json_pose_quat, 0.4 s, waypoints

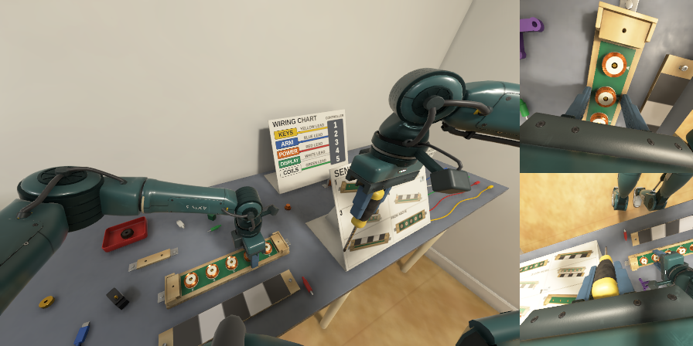R 331 -252 265, 1 1 -100, -23 97 1, 29. L 408 -23 28, 0 0 -100, -96 -29 0, 54. Base. Head -8 34. Camera 117 -12 519, 82 -11 -57, -14 -99 0
{"right": {"position": [0.331, -0.252, 0.265], "rotation": [0.006, -0.114, 0.993, 0.004], "gripper": 0.029}, "left": {"position": [0.408, -0.023, 0.028], "rotation": [0.001, 0.803, -0.596, 0.000], "gripper": 0.054}, "base": [0.000, 0.000, 0.000], "head": [-0.138, 0.600]}

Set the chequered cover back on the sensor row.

{"right": {"position": [0.330, -0.252, 0.266], "gripper": 0.000}, "left": {"position": [0.377, -0.011, 0.077], "gripper": 0.080}, "head": [-0.137, 0.599]}
